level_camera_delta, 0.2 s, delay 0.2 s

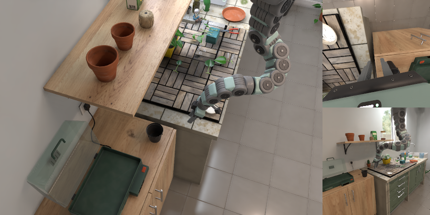R 158 1361 909, -33 94 8, -22 0 -98, 31. Base. Camera 1510, 0 81 58, 100 0 0

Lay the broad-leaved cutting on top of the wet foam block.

B476372501
